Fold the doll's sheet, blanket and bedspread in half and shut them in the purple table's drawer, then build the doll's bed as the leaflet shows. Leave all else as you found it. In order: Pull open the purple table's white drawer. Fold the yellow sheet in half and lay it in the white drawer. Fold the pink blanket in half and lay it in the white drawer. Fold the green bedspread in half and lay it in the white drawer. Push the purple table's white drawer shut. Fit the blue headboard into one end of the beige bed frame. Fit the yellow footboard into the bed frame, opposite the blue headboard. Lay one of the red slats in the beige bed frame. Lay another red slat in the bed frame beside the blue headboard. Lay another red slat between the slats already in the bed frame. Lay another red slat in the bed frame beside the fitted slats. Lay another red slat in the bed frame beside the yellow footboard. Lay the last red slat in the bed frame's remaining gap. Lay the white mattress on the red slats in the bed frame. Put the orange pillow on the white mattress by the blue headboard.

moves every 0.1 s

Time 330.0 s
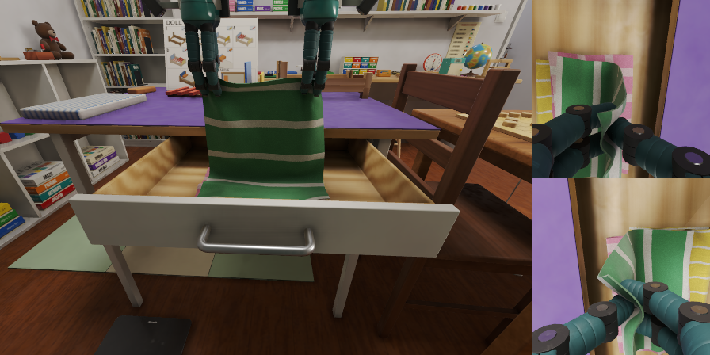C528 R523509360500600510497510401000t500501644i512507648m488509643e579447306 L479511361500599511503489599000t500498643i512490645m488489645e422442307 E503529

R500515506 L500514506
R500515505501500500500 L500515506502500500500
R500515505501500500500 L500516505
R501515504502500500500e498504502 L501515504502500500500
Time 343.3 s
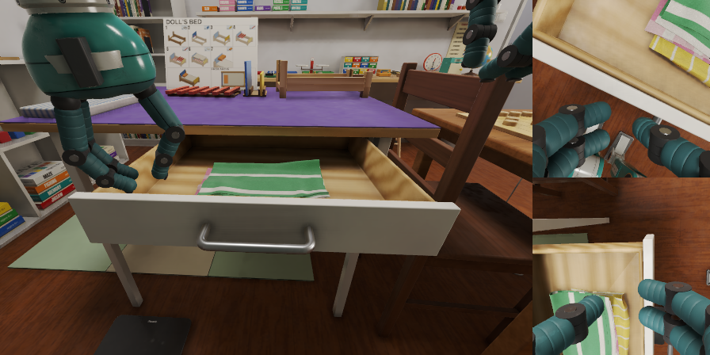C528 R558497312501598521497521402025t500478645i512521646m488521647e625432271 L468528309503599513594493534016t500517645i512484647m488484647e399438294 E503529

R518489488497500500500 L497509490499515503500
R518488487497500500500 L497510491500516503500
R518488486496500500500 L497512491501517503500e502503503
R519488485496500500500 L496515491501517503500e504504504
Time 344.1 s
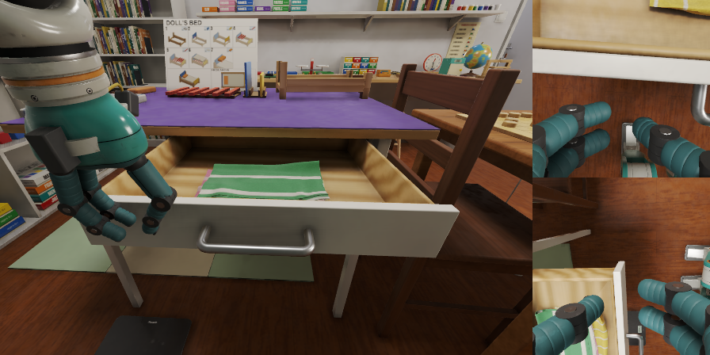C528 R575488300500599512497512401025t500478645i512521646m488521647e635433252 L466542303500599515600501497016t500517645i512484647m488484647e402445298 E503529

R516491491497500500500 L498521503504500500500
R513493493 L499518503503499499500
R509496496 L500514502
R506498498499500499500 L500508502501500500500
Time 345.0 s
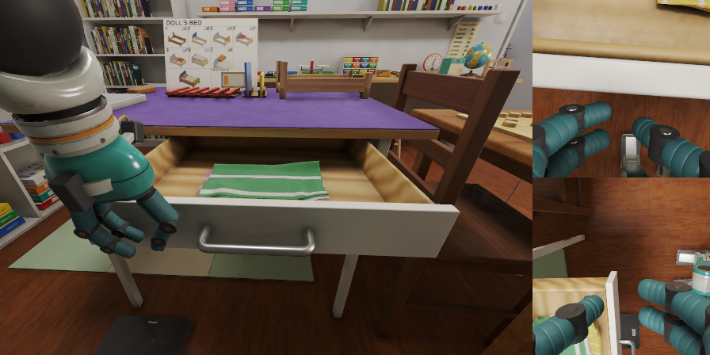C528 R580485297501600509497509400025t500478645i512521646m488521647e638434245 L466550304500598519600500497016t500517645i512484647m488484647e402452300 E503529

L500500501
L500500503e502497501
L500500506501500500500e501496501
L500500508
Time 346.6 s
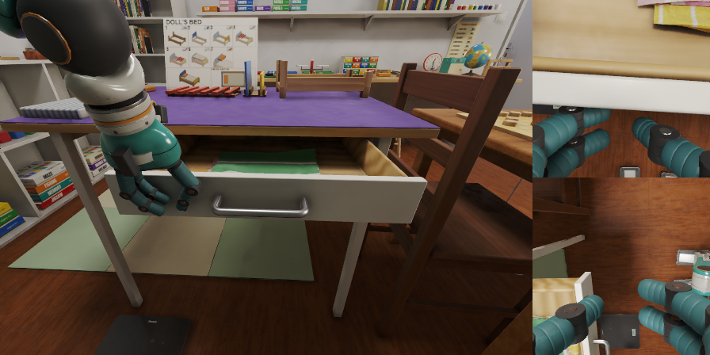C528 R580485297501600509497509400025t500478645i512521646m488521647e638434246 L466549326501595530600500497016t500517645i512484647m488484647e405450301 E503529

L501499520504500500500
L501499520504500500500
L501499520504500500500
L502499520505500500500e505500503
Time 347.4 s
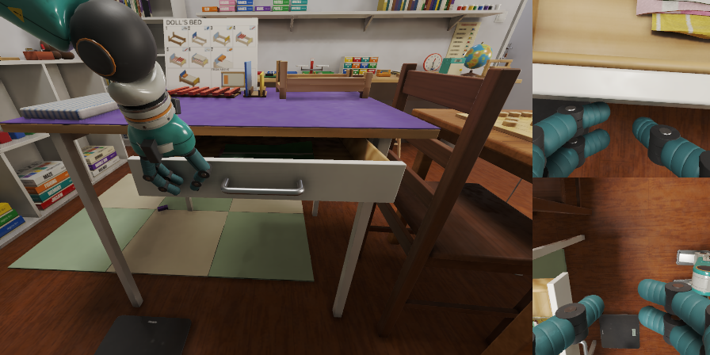C528 R580485297501600509497509400025t500478645i512521646m488521647e638434246 L467550341501592539600500496016t500517645i512484646m488484647e408452303 E503529

L501500520504500499500
L501500520504500499500
L501499520503500500500
L502499520503500500500
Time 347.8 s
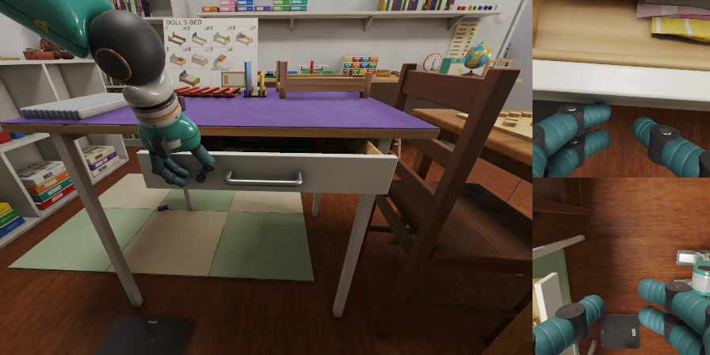C528 R580485297501600509497509400025t500478645i512521646m488521647e638434246 L467550349501590543600500497016t500517645i512484646m488484647e409453304 E503529

L502499520504501500500
L502499519504501500500
L501499519504500500500
L501499520504500500500i500501500
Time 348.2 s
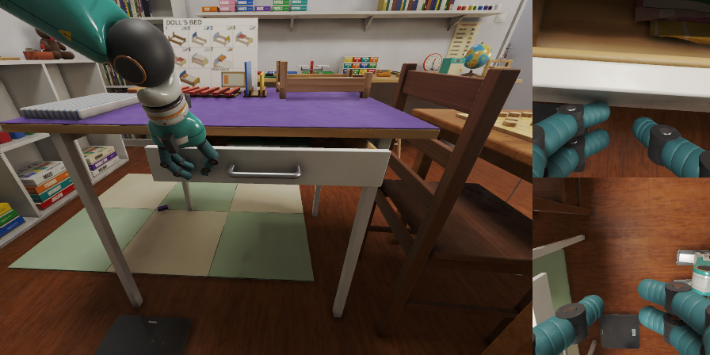C528 R580485297501600509497509400025t500478645i512521646m488521647e638434246 L468550356501588547600500497016t500517645i512484647m488484647e411454305 E503529

L501499520e506501503
L502499520503500499500e506501503
L502499519504500500500e506502503
L501499517504501500500e504503502
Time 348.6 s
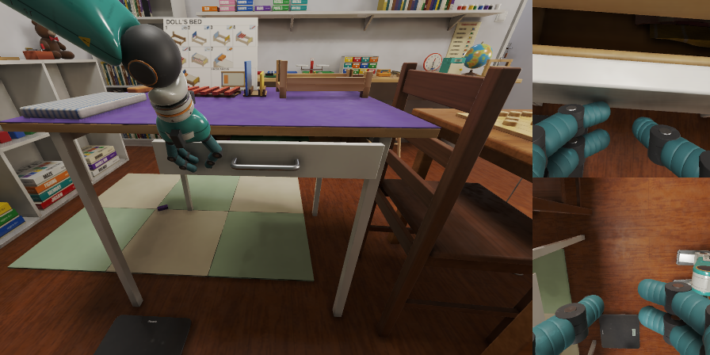C528 R580484297501600509497509400025t500478645i512521646m488521647e638434246 L468549364501586550600500497016t500517645i512484647m488484647e413455306 E503529

L501498514e505500502
L501498511502500500500e503500501
L501499508
L500500506
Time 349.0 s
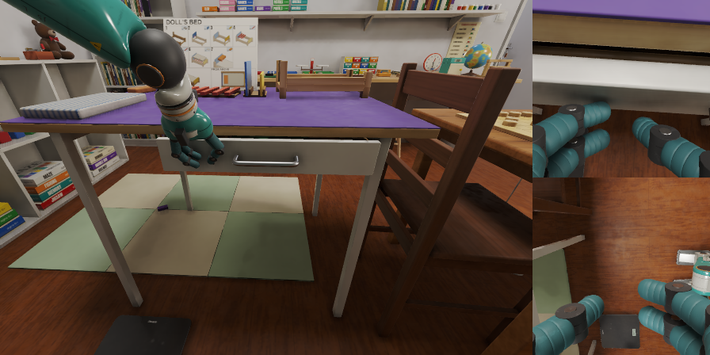C528 R580485297501600509497509400025t500478645i512521646m488521647e638434246 L468549368501585553600500497016t500517645i512484647m488484647e415456307 E503529

hold
hold
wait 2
L501500502
L501500503
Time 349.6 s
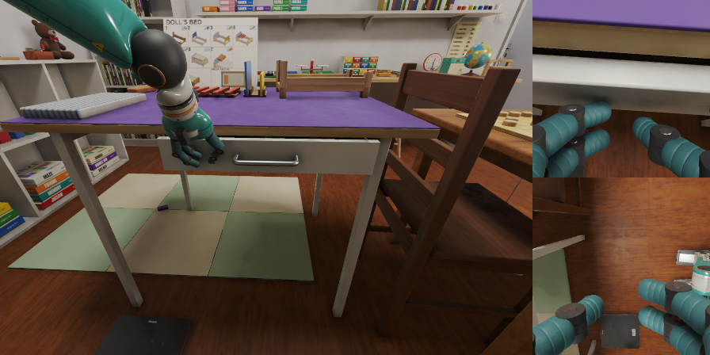C528 R580485297501600509497509400025t500478645i512521646m488521647e638434246 L468549369501585553600500497016t500517645i512484647m488484647e415456307 E503529

L501500504
L501499505
L501499505i500500499
L501499506501501500500
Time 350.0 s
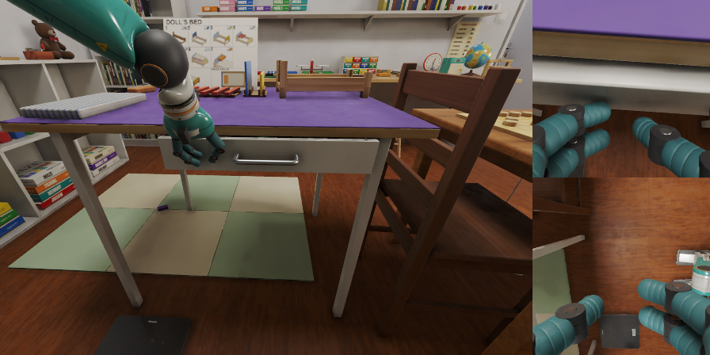C528 R580485297501600509497509400025t500478645i512521646m488521647e638434246 L468549370501585553600500497016t500517645i512484647m488484647e416456307 E503529

L501499506
L501499506i500501500
L501499505
L501499505
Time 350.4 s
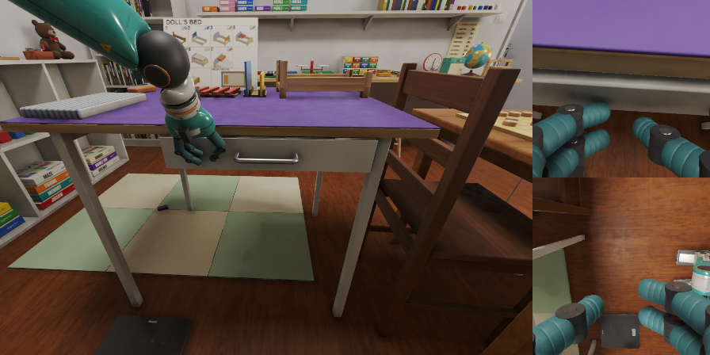C528 R580485297501600509497509400025t500478645i512521646m488521647e638434246 L468549372502585553600500497016t500517645i512484646m488484647e416457307 E503529

L501499505
L501499506
L501499506i500501501
L501499506
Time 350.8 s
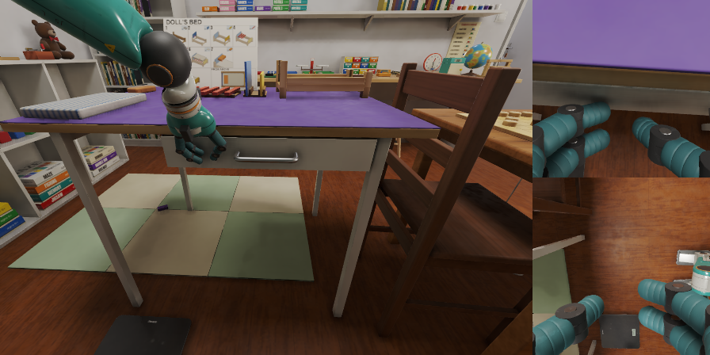C528 R580485297501600509497509400025t500478645i512521646m488521647e638434246 L469549373502585553600500497016t500517645i512484646m488484647e417457308 E503529

L501499505
L501500505
L501500507i500501500
L501499507501501499500
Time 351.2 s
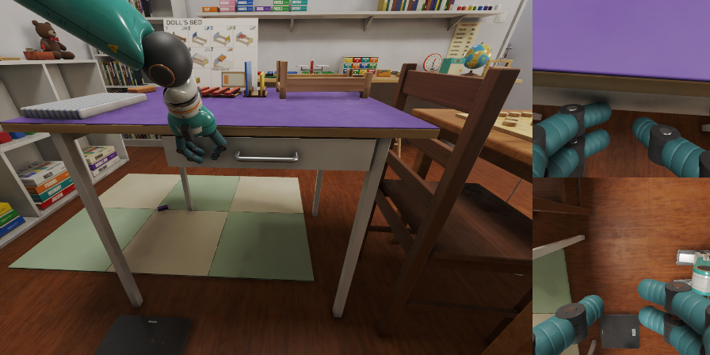C528 R580485297501600509497509400025t500478645i512521646m488521647e638434246 L469549374501585553600500497015t500517645i512485646m488484647e418457308 E503529

L501500500500501500500
hold
L501500501500500500500
hold
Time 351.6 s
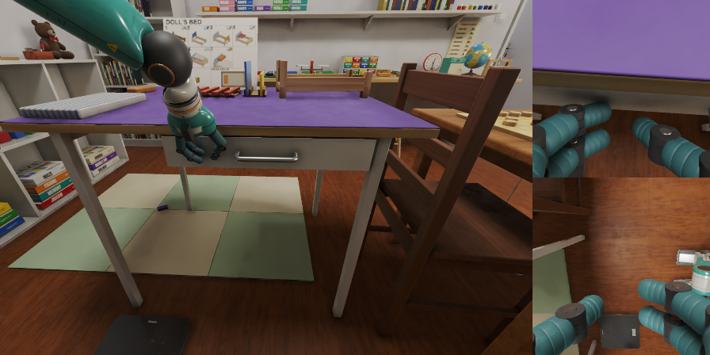C528 R580485297501600509497509400025t500478645i512521646m488521647e638434246 L469549374501585553600500497016t500517645i512484647m488484647e417457308 E503529

hold
hold
L500497497501501499500t500507500i500493500m500493500
L499493492501500499500t500515500i500482500m500485500
L497488485501498500500t500522500i500475500m500478500
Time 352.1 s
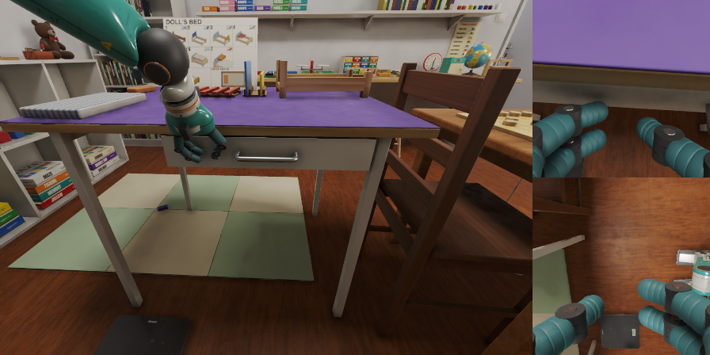C528 R580485297501600509497509400025t500478645i512521646m488521647e638434246 L468548372502584554600500497027t500523646i512479647m488479647e415456307 E503529

L497482482500496500500t500521500i500477500m500478500
L494475485500495500500i500486500
L491468490500494500500
L489464493500492500500e491475492
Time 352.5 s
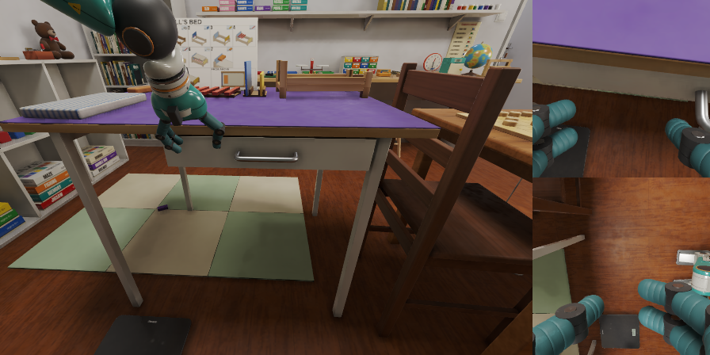C528 R580485297501600509497509400025t500478645i512521646m488521647e638434246 L466537366498584554600500504067t500543646i512458647m488458647e410450304 E503529

L488463495499491500500
L487463497499491500500t500501500
L485464499500491500500
L485464501500491500500
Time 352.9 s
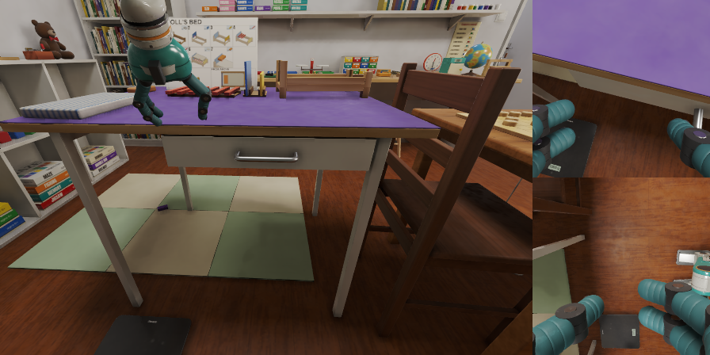C528 R580485297501600509497509400025t500478645i512521646m488521647e638434246 L460522365491584553599499517069t500544646i512457647m488457647e406440300 E503529

L484466502500491500500
L483467504500491500500
L481467504499491500500e494484490
L480467505499491501500e494485490
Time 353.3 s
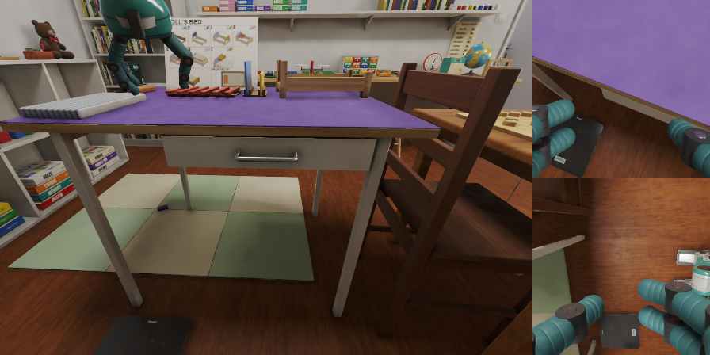C528 R580485297501600509497509400025t500478645i512521646m488521647e638434246 L452507366485584551595499530069t500544646i512457647m488457647e403434295 E503529

L480468505500491501500e495487491
L481468505500491500500e495488491
L481468505500491500500e497488492
L480467506500491500500
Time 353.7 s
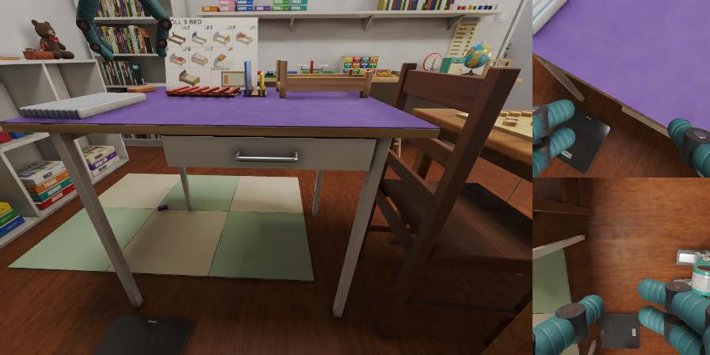C528 R580485297501600509497509400025t500478645i512521646m488521647e638434246 L444493368478584549591499542069t500544646i512457647m488457647e401429291 E503529

L481468506500492500500
L483470506500492500500
L485474505500493501500
L489481504500495501500
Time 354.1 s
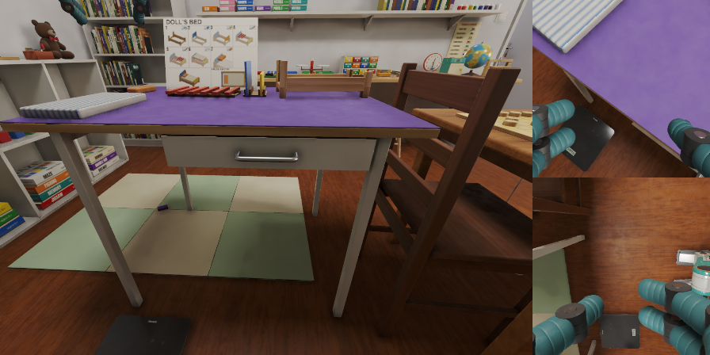C528 R580485297501600509497509400025t500478645i512521646m488521647e638434246 L436480370472584546585499552069t500544646i512457647m488457647e400425289 E503529

L492489503500496500500
L496494502
hold
hold
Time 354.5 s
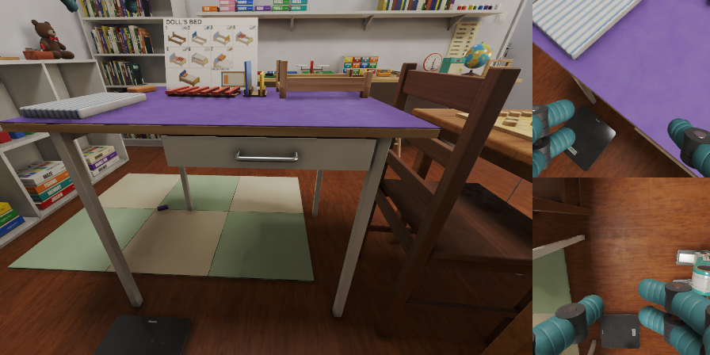C528 R580485297501600509497509400025t500478645i512521646m488521647e638434246 L434477371471584545583499555069t500544646i512457647m488457647e400424289 E503529

hold
B502500499
B508501495
B517501488
L500502502 B526501482
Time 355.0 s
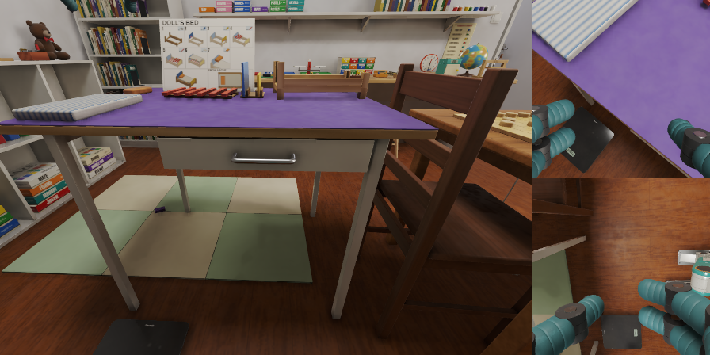C528 R580485297501600509497509400025t500478645i512521646m488521647e638434246 L434476371471584545583499555069t500544646i512457647m488457647e401425290 E503529

B535502476
B543502471
B550502466
B556502462
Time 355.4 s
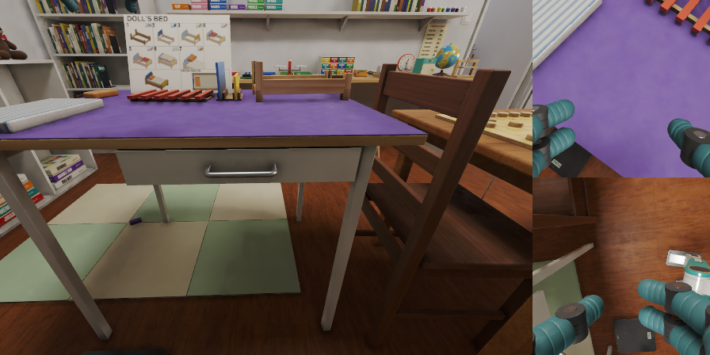C528 R580485297501600509497509400025t500478645i512521646m488521647e638434246 L434477371471584545583499555069t500544646i512457647m488457647e401425289 E503529

B561502458
B565502456
B567502454
B569502452
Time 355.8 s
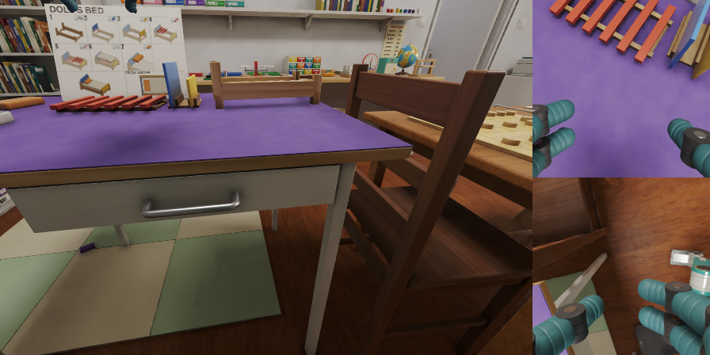C528 R580485297501600509497509400025t500478645i512521646m488521647e638434246 L434477371471584545583499555069t500544646i512457647m488457647e401424289 E503529

B570501452
B571501452
B569502453
B565502455
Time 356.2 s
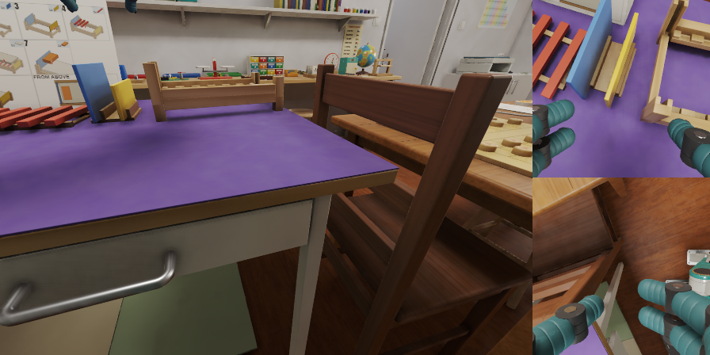C529 R580485297501600509497509400025t500478645i512521646m488521647e638434245 L434477371471585545583500555069t500544646i512457647m488457647e401424289 E503529

B561502458
B556502461
B550502465
B543502470
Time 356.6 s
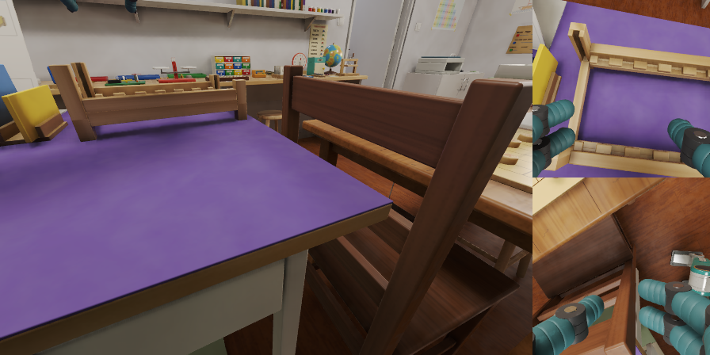C529 R580485297501600509497509400025t500478645i512521646m488521647e638434245 L434477371471585545583500555069t500544646i512457647m488457647e401424289 E503529

B535502476
B527501482
B518501488
B509501494
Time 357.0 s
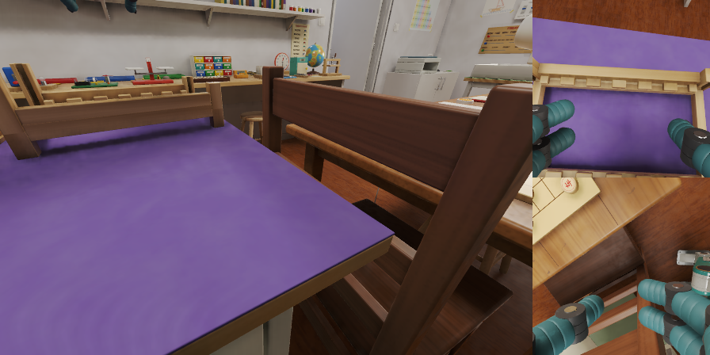C529 R580485297501600509497509400025t500478645i512521646m488521647e638434246 L434477371471585545583500555069t500544646i512457647m488457647e401424290 E503529

hold
hold
hold
hold
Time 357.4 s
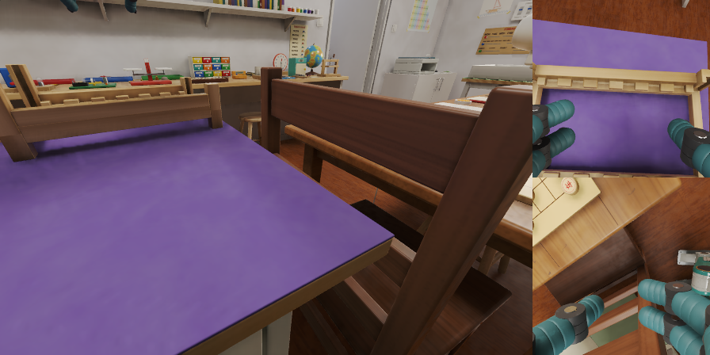C528 R580485297501600509497509400025t500478645i512521646m488521647e638434246 L434477371471584545583499555069t500544646i512457647m488457647e401425289 E503529

hold
hold
hold
E503498
E521486
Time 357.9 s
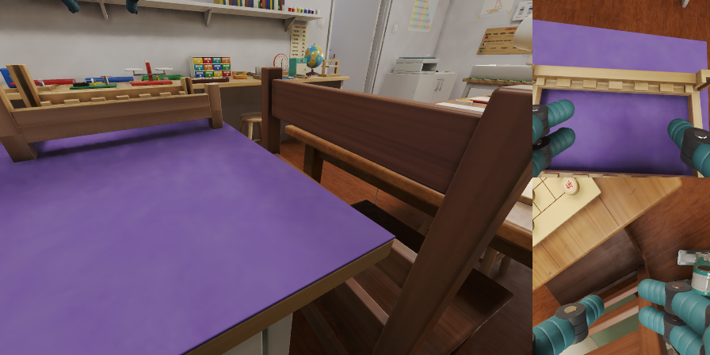C528 R581485296501600509496509400025t500478645i512521646m488521647e638434245 L435477371471584545584499555069t500544646i512457647m488457647e401425290 E503528

E551467
E582448
E601436
E599437
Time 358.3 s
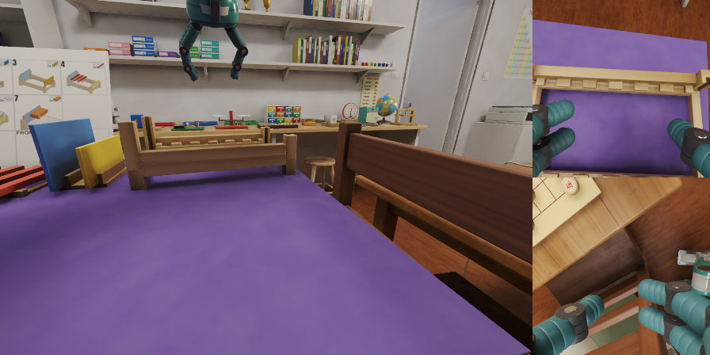C516 R598489267504600508464509407025t500478645i512521646m488521647e635439199 L485481385488584552597499524069t500544646i512457647m488457647e426429320 E522516

E576451
hold
hold
hold
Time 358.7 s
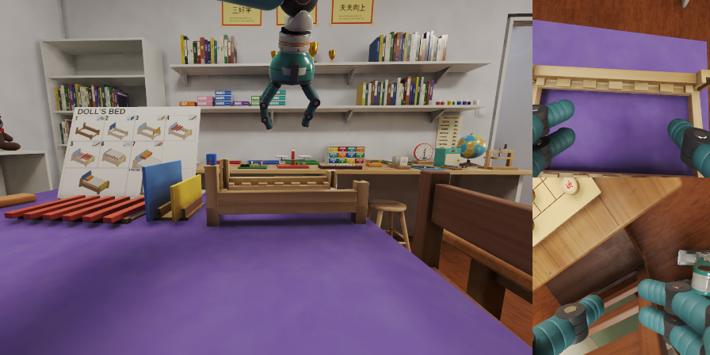C508 R604492247505600507446509417025t500478645i512521646m488521647e626441173 L517484386498584554600499504069t500544646i512457647m488457647e446432333 E534509

hold
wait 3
L495500500t500493500i500507500m500507500
L489501500t500488500i500512500m500512500
L479501500499500500500t500488500m500512500
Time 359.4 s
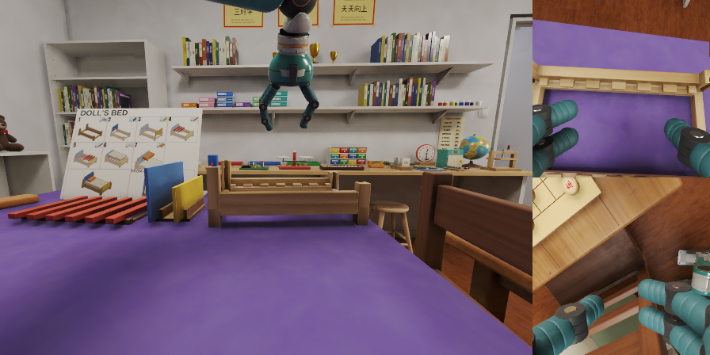C508 R604492246505600507445509417025t500478645i512521646m488521647e626441173 L515484386499584554600499504060t500539646i512462647m488462647e444432333 E534509

L471501501498500500500t500488500i500512500m500512500
L465502501498501500500t500491500m500508500
L462503500498501500500t500492498i500507498m500506499
L461503500498500500500t500497500i500504500m500503500
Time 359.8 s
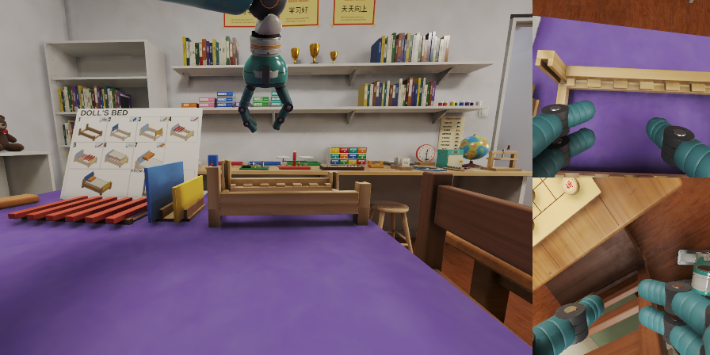C508 R604492246505600507445509417025t500478645i512521646m488521647e626441173 L501485386499586551600499503036t500527645i512473647m488473647e431434331 E534509

L462503500498500501500t500495499i500505499m500504499
L462504499498501501500t500486496i500511497m500511497
L462504499497501500500t500498500i500502500m500502500
L461504499t500490497i500509498m500509498
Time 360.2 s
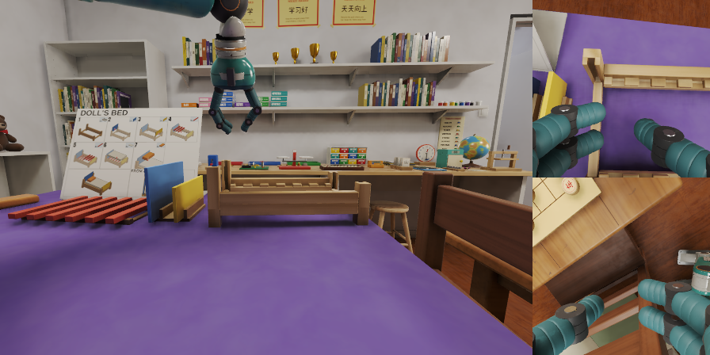C508 R604492246505600507445509417025t500478645i512521646m488521647e626441173 L485487386499587549600500502019t500517643i512481645m488481645e417438326 E534509

L461505499498500500500t500506503i500497502m500497502
L461505498498501501500t500505502
L461505498497501500500
L462506498497501500500
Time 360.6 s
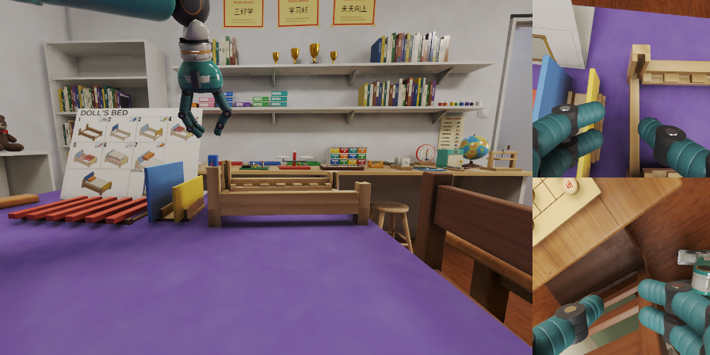C508 R604492246505600507445509417025t500478645i512521646m488521647e626441173 L468489385500589546600500501026t500522645i512479647m488479647e404443319 E534509

L463507498498501500500
L465510498498501500500i500499500
L467513499498501500500
L471518500
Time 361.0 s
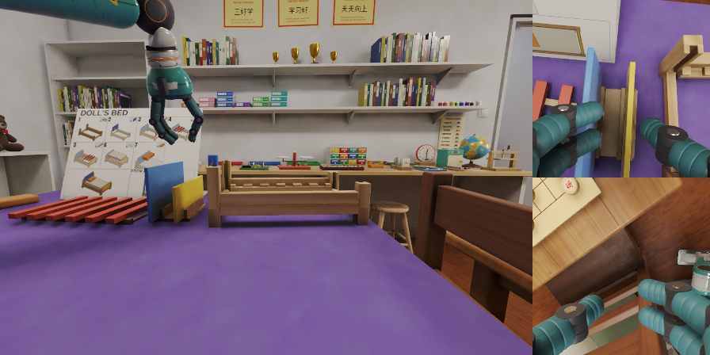C508 R604492246505600507445509417025t500478645i512521646m488521647e626441173 L453493384501590543600500499027t500523646i512478647m488478647e395447311 E534509

L475522500499501500500e487511487
L483518500e491509491
L490512500e495505495
L496506500
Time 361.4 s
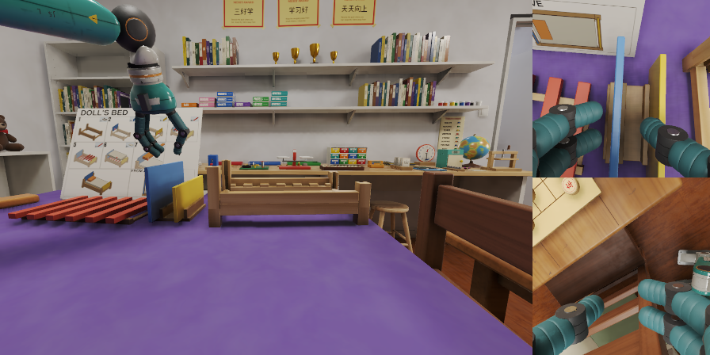C508 R604492246505600507445509417025t500478645i512521646m488521647e626441173 L445500384501590543600499498028t500523646i512478647m488478647e391451307 E534509

hold
hold
hold
L500503500
L500507500
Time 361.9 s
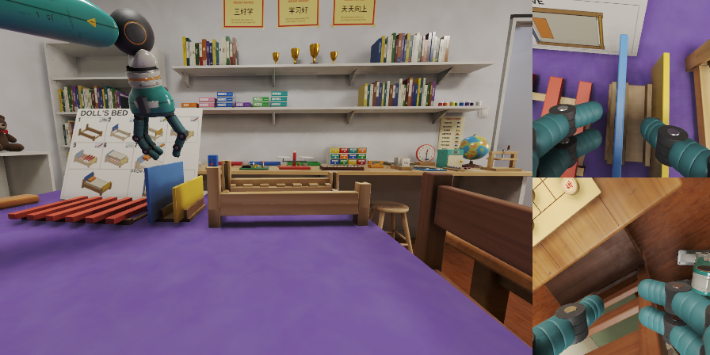C508 R604492246505600507445509417025t500478645i512521646m488521647e626441173 L445501384501590543600500498028t500523646i512478647m488478647e391451306 E534509

L499510500
L499512500499501501500
L499513500
L500513501
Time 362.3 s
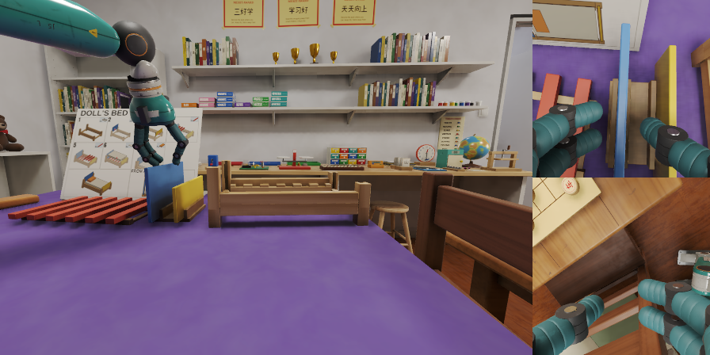C508 R604492246505600507445509417025t500478645i512521646m488521647e626441173 L444506384501591542600500497028t500523646i512478647m488478647e391451307 E534509

L500513500
L500513500
L499511500
L500508501
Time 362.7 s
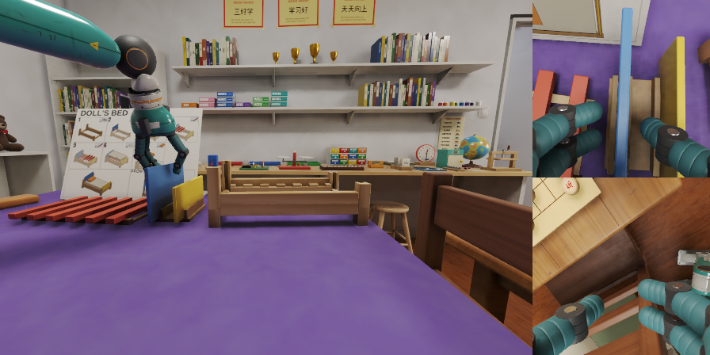C508 R604492246505600507445509417025t500478645i512521646m488521647e626441173 L444512384501591542600500497028t500523646i512478647m488478647e391451307 E534509

L500505500
L500502500
hold
hold
Lt500495500i500505500m500505500
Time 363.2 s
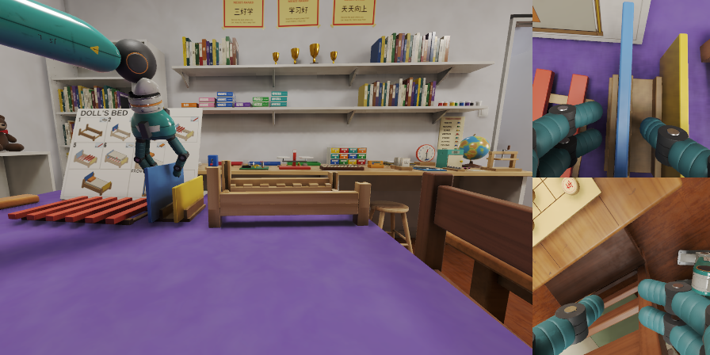C508 R604492246505600507445509417025t500478645i512521646m488521647e626441173 L444513384501591542600500497028t500523646i512478647m488478647e391450307 E534509

hold
Lt500495500i500505500m500505500
Lt500495500i500505500m500506500
Lt500495500i500505500m500505500
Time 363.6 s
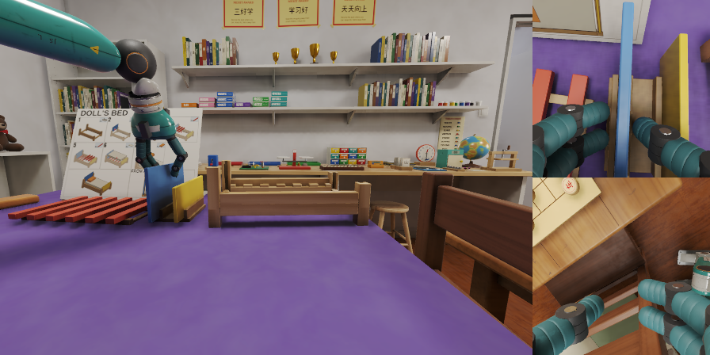C508 R604492246505600507445509417025t500478645i512521646m488521647e626441173 L444513384501591542600500497015t500517646i512484647m488484647e391450307 E534509

Lt500495500i500505500m500506500
Lt500495500i500505500m500506500
Lt500495500i500505500m500506500
Lt500495500i500505500m500506500
